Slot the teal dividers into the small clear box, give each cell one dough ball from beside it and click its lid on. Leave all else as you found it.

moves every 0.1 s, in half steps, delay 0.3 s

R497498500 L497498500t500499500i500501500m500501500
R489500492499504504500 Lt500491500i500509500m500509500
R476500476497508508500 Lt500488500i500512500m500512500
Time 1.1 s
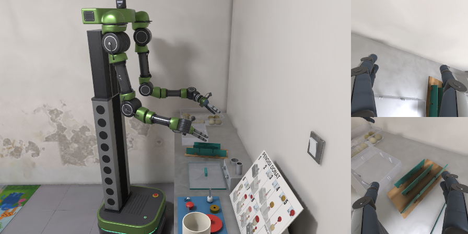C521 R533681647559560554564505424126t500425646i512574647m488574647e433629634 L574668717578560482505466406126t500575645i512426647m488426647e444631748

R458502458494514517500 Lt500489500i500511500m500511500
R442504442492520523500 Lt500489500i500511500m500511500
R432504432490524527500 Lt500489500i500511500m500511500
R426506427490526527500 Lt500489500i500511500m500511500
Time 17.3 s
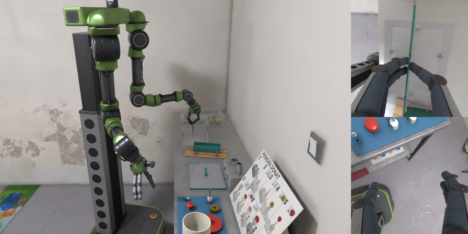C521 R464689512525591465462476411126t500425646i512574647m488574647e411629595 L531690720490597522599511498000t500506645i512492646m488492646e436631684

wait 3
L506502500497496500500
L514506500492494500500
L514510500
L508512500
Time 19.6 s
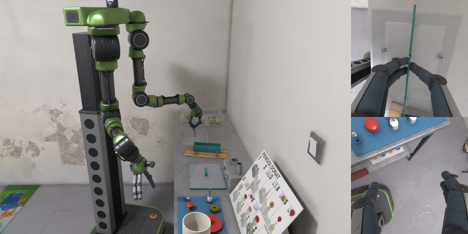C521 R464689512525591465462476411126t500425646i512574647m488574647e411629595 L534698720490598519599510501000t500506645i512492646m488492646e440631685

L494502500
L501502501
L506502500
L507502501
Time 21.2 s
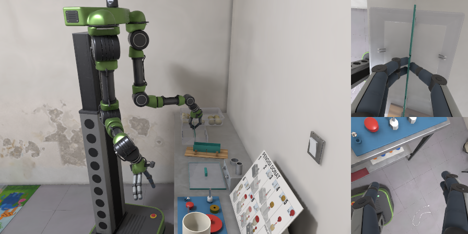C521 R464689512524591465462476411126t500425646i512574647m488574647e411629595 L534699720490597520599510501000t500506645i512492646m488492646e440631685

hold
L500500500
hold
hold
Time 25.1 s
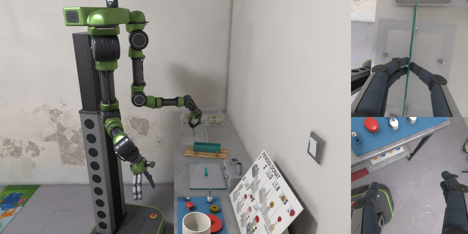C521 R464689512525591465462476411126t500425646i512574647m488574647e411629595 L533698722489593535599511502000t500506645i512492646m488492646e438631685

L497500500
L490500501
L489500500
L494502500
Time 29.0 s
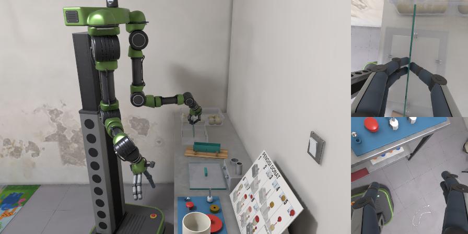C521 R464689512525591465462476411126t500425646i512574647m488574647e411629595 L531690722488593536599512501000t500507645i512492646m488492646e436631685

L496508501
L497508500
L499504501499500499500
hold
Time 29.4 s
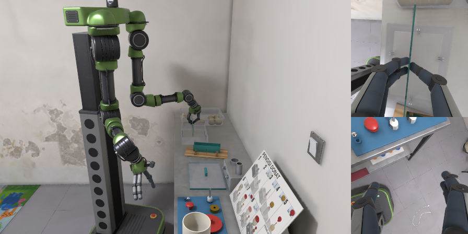C521 R464689512525591465462476411126t500425646i512574647m488574647e411629595 L530690722487595529599513500000t500507645i512492646m488492646e437631684

Lm500520489
hold
hold
L499500499
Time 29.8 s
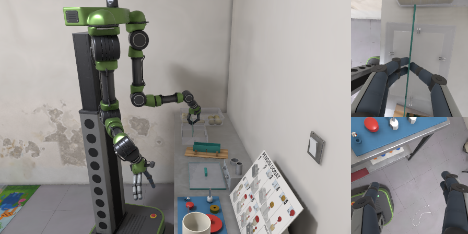C521 R464689512525591465462476411126t500425646i512574647m488574647e411629595 L530691722487595529599513500000t500507645i512492646m488492646e437631684

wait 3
L506502497492500500500
L513508496483500500500
L513512496482500499500
L507514499
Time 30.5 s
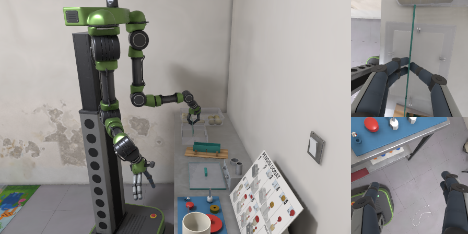C521 R464689512525591465462476411126t500425646i512574647m488574647e411629595 L530691722488595528599513500000t500507645i512492646m488493646e437631684

L501510504
L499506510
L497508508
L497512503
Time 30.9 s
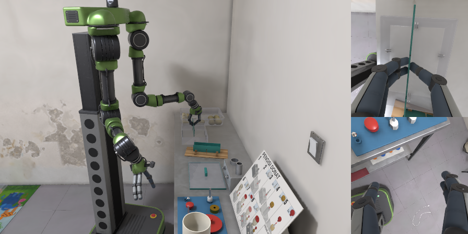C521 R464689512524591465462476411126t500425646i512574647m488574647e411629595 L533693721488597520599513499000t500507645i512492646m488493646e439631685

L499518499
L499520499
L499516499
L497510500
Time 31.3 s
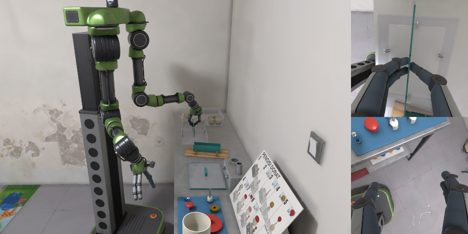C521 R464689512525591465462476411126t500425646i512574647m488574647e411629595 L532695722488597520599512499000t500507645i512492646m488493646e440631685

L500504500
L503504500503500500500
L507502499
L507502499
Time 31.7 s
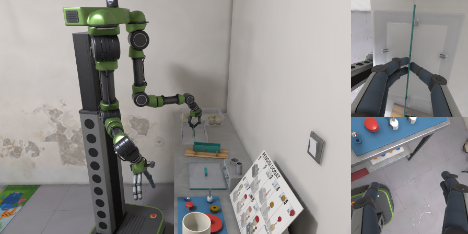C521 R464689512524591465462476411126t500425646i512574647m488574647e411629595 L533698722488597520599512499000t500507645i512492646m488493646e440631685

L501502499
L494502500
L490504499
L489504500503500500500
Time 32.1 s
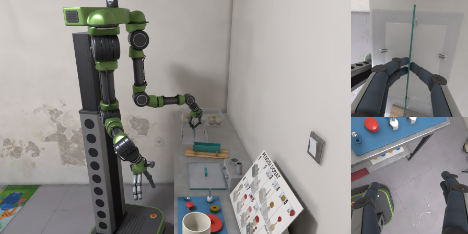C521 R464689512525591465462476411126t500425646i512574647m488574647e411629595 L534698722488597521599513499000t500507645i512492646m488493646e441631685

L493504499
L499506499
L503506500
L504506501499500501500
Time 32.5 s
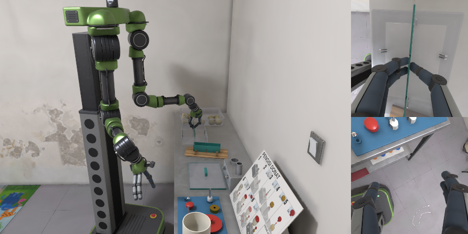C521 R464689512525591465462476411126t500425646i512574647m488574647e411629595 L533698722488597522599512499000t500507645i512492646m488493646e440631685

L500508500
L494508500
L489508500
L486508500
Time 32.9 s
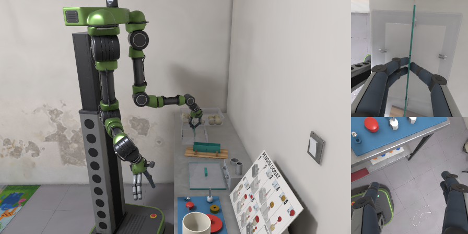C521 R464689512525591465462476410126t500425646i512574647m488574647e411629595 L534699722488597523599512499000t500506645i512492646m488493646e441631685

L492508500
L497510500
L503510500
L503510500
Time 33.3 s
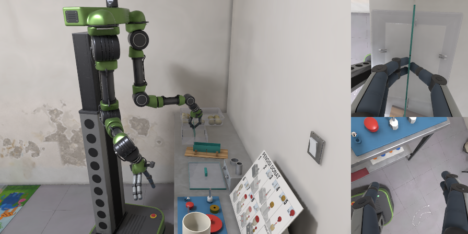C521 R464689511525591465462476410126t500425646i512574647m488574647e411629595 L533699722488597523599512499000t500506645i512492646m488493645e440631685

L497510500500500500500
L493510499
L489510500
L489512500
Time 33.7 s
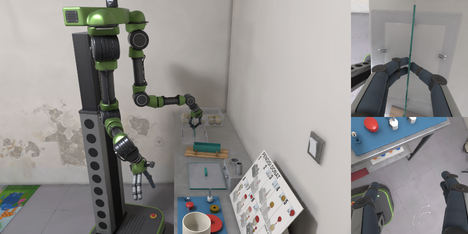C521 R464689511525591465462476410126t500425646i512574647m488574647e411629595 L534699722488597523599512499000t500507645i512492646m488493645e441631686

L492512500
L494512500501500501500
L496512499
hold
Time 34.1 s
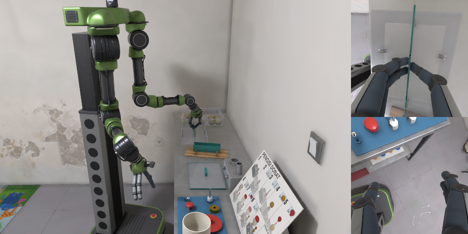C521 R464689511525591465462476410126t500425646i512574647m488574647e411629595 L534699722489597523599512499000t500507645i512493646m488493645e440631685

hold
hold
hold
hold
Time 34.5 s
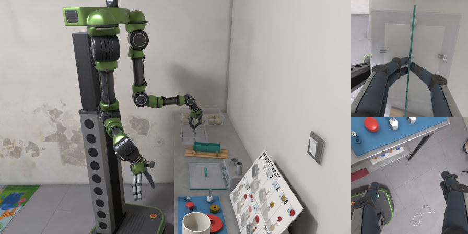C521 R464689511525591465462476410126t500425646i512574647m488574647e411629595 L534699722489596524599512499000t500507645i512493646m488493645e440631685

Lm500519491
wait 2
L493494499513500501500
L493476499524500501500
L496464499525500500500
L500458500
L497470500
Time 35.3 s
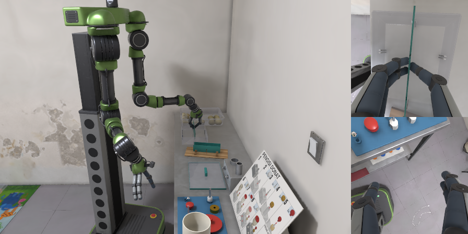C521 R464689512525591465462476411126t500425646i512574647m488574647e411629595 L533698721488595529599513500000t500507645i512492646m488493646e439631685

hold
L497492500
L499496501
hold
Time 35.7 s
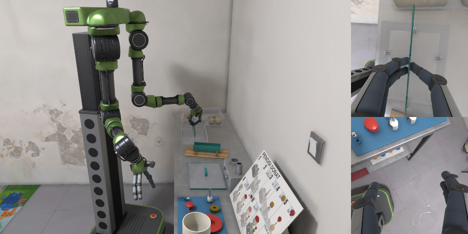C521 R464689511525591465462476411126t500425646i512574647m488574647e411629595 L533692721489593535599512501000t500507645i512492646m488493646e438631685

hold
hold
L500502503494502503500
L504504504489504506500
L506508506
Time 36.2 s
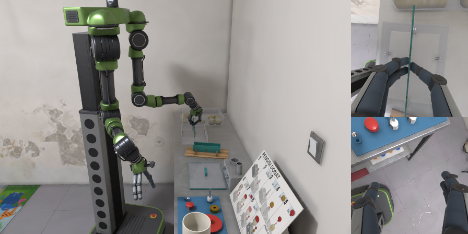C521 R464689512524591465462476411126t500425646i512574647m488574647e411629595 L533692722489593535599512501000t500507645i512492646m488493646e438631685

L504510504
L500510506
L497506508
L497508508
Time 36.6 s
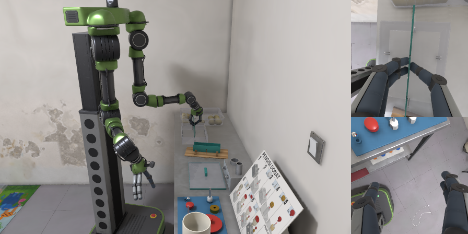C521 R464689512525591465462476411126t500425646i512574647m488574647e411629595 L534693722487594531599515498000t500507645i512492646m488493646e440631685

L499512504
L497518500
L499520499
L499516499
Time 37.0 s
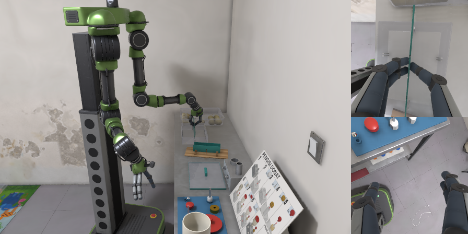C521 R464689512525591465462476411126t500425646i512574647m488574647e411629595 L534695723487594531599515498000t500507645i512492646m488493646e441631685

L499510499
L494506500
L492504500500500500500
L489504500
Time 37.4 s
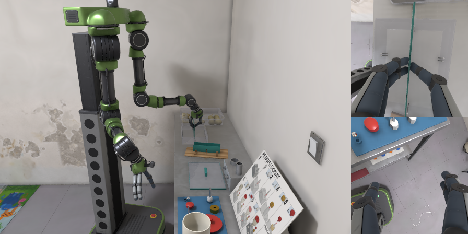C521 R464689512525591465462476411126t500425646i512574647m488574647e411629595 L534698723487594531599515498000t500507645i512493646m488493646e441631686

L490504499
L494504500500500500500
L500504500
L506504500501500499500
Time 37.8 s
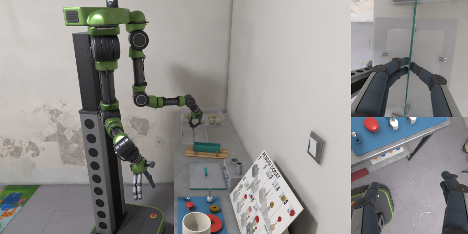C521 R464689512525591465462476411126t500425646i512574647m488574647e411629595 L533698723487594532599515498000t500507645i512493645m488493646e440631685

L506502500
L503502500
L496502501
L492504500
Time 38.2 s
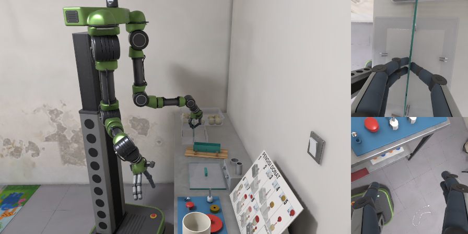C521 R464689512525591465462476411126t500425646i512574647m488574647e411629595 L534699723487594533599514499000t500507645i512493645m488493646e440631685

L489504500
L494504500
L499506501499500501500
L504506501i500516493m500519489
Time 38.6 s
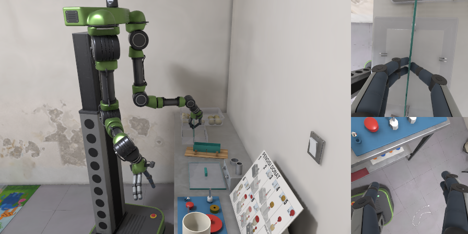C521 R464689511525591465462476410126t500425646i512574647m488574647e411629595 L533699723487593533599514499000t500507645i512493645m488493646e440631685

L506506500
L500506500
L494506500
L489506500
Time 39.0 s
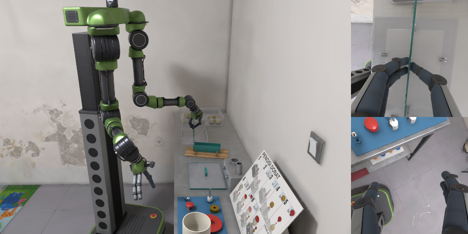C521 R464689511525591465462476410126t500425646i512574647m488574647e411629595 L534699723487593533599514499000t500507645i512493645m488493646e441631685

L489508500
L492508500500500500500
L497508500
L501508499
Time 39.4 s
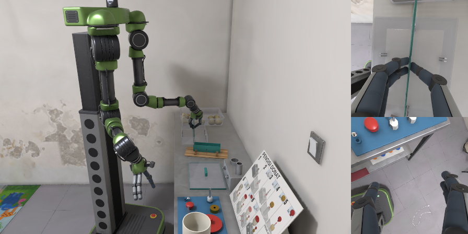C521 R464689511525591465462476410126t500425646i512574647m488574647e411629595 L533699723487593533599514499000t500507645i512493645m488493646e440631685

L503510500
L500510500
L494510500
hold
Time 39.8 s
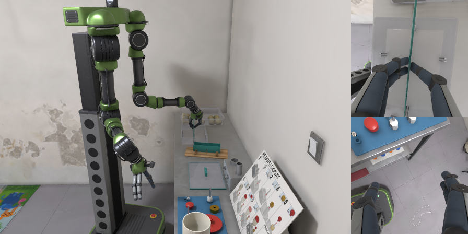C521 R464689511525591465462476410126t500425646i512574647m488574647e411629595 L534699723487593534599514499000t500507645i512493645m488493646e441631685

hold
hold
hold
hold
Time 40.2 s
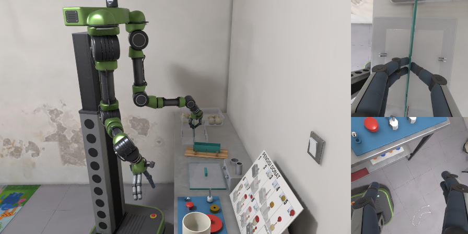C521 R464689511525591465462476410126t500425646i512574647m488574647e411629595 L534699723487593534599514499000t500507645i512493645m488493646e441631685

hold
L494486503482498501500
L494464506466500503500
L497448506467500501500
L499448504
L499464501
L499480501497500500500
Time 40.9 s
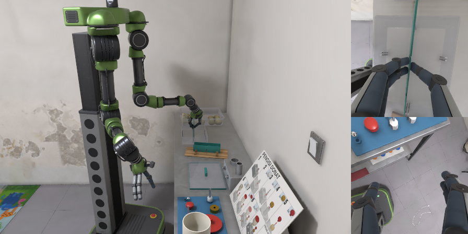C521 R464689511525591465462476410126t500425646i512574647m488574647e411629595 L533696723486596524599515498000t500507645i512493646m488493646e441631686

hold
L500496500
hold
hold
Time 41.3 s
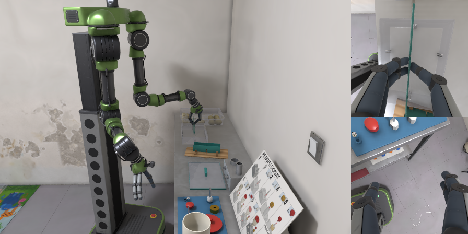C521 R464689512525591465462476411126t500425646i512574647m488574647e411629595 L533691723486597519599515496000t500507645i512492646m488493646e442631686

hold
L493498499500500494500
L489498500500500492500
L484498499500500486500
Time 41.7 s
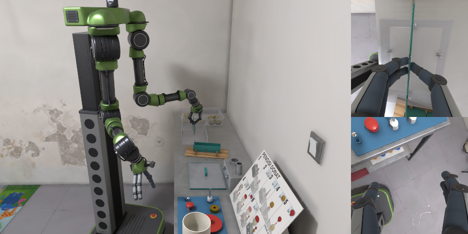C521 R464689512524591465462476411126t500425646i512574647m488574647e411629595 L533691723486597518599515496000t500507645i512492646m488493646e442631686

L484498499499500484500
L483498497499498484500
L486498497499498484500
L487498499500498489500
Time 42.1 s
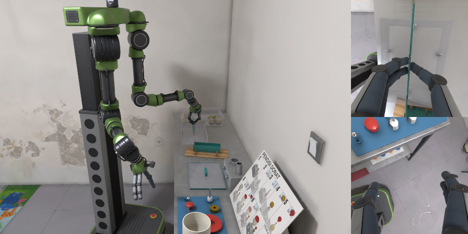C521 R464689512524591465462476411126t500425646i512574647m488574647e411629595 L532690723492598518600508496000t500507645i512492646m488493646e438631684

L490500499500500492500
L494500500500500494500
hold
L497500500500500497500
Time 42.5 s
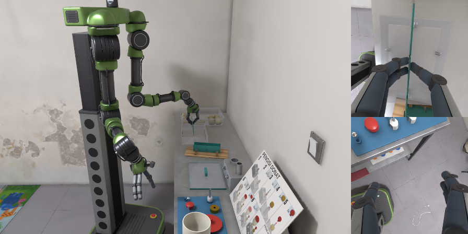C521 R464689512525591465462476411126t500425646i512574647m488574647e411629595 L530690722499598518600501497000t500507645i512492646m488493646e433630682

hold
hold
hold
hold
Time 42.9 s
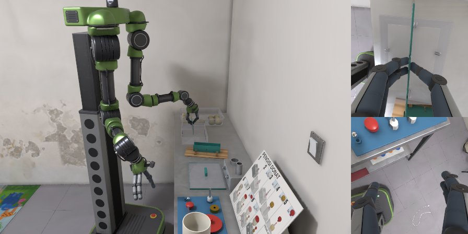C521 R464689512525591465462476411126t500425646i512574647m488574647e411629595 L530690722501598518600499497000t500507645i512492646m488493646e432630682

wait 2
L507502499494500500500
L514504497492500500500
L514510497
L508512500
L503510506
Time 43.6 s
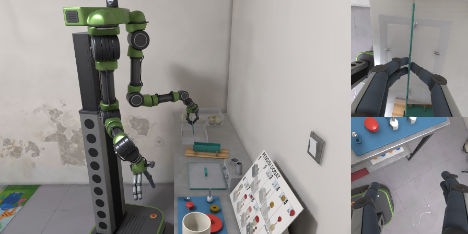C521 R464689512525591465462476411126t500425646i512574647m488574647e411629595 L531691722501599516600499497000t500507645i512492646m488493646e433630682

L499506510
L497508508
L496512504
L497518500
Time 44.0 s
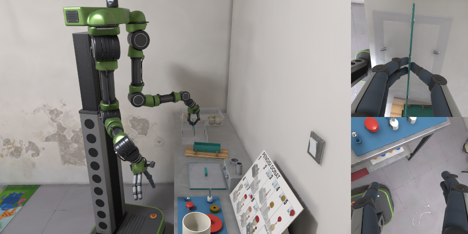C521 R464689512524591465462476411126t500425646i512574647m488574647e411629595 L532693723501599514600499497000t500507645i512492646m488493646e434630683

L499520499
L499516499
L500510500
L501506499
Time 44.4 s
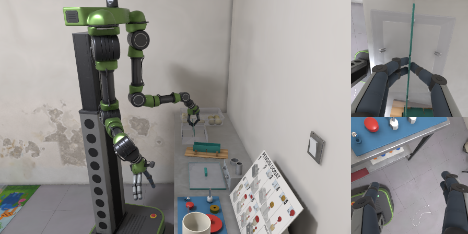C521 R464689512525591465462476411126t500425646i512574647m488574647e411629595 L532695723501599514600499497000t500507645i512492646m488493646e435630683

L504502499
L507502499501500499500
L506502500503500500500
L501502499
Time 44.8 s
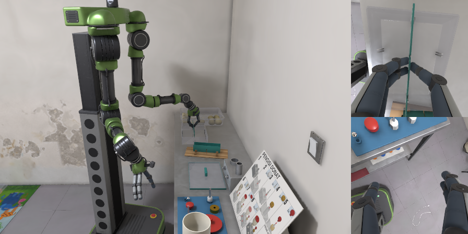C521 R464689512525591465462476411126t500425646i512574647m488574647e411629595 L533697723501599514600499497000t500507645i512492646m488493646e435630683

L496502499
L490502499
L489502500
L494502500
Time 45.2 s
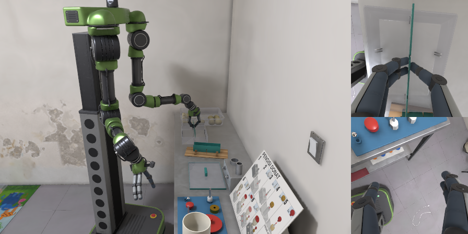C521 R464689512524591465462476411126t500425646i512574647m488574647e411629595 L533698723501599515600499497000t500507645i512492646m488493646e436630683

L500502500
L506502500
L506502500
L503500500
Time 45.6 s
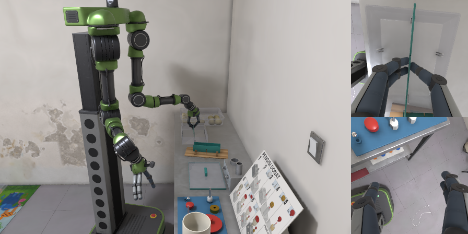C521 R464689512525591465462476411126t500425646i512574647m488574647e411629595 L533698722501599515600499497000t500507645i512493646m488493646e435630683

L497500500
L492500500501500499500
L489500500t500480489i500517492
L494500500
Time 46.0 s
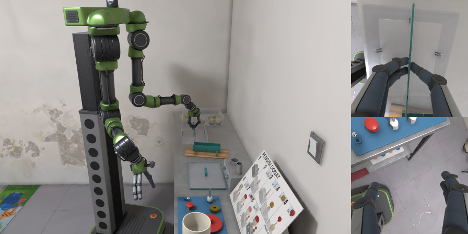C521 R464689512524591465462476411126t500425646i512574647m488574647e411629595 L533698723501599515600499497000t500507645i512492646m488493646e436630683

L500500500
L506500500
L507500499
L503500500
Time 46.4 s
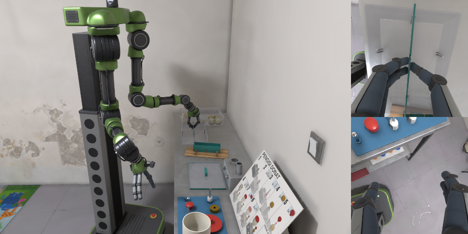C521 R464689512525591465462476411126t500425646i512574647m488574647e411629595 L532699722501599516600499497000t500507645i512493646m488493646e435630683

L497500500
L492500500
L492500500
L494500500503500500500
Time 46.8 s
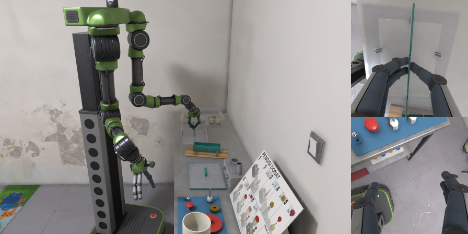C521 R464689512524591465462476411126t500425646i512574647m488574647e411629595 L533699722501599516600499497000t500507645i512492646m488493646e435630683

L500500500
hold
hold
Lm500518491
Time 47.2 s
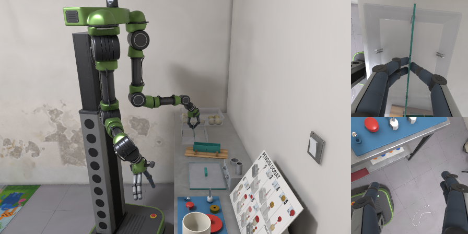C521 R464689512525591465462476411126t500425646i512574647m488574647e411629595 L533699722501599517600499497000t500507645i512493646m488493646e435630683

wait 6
L500498500500498500500
hold
L500500500500500500500
L497500500
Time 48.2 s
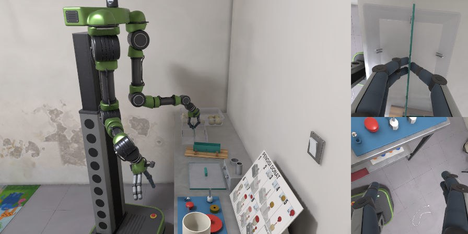C521 R464689512525591465462476411126t500425646i512574647m488574647e411629595 L533699722501598517600499497000t500507645i512492646m488493646e435630683

L497500500500502500500
hold
L497500500501500499500
L499500499
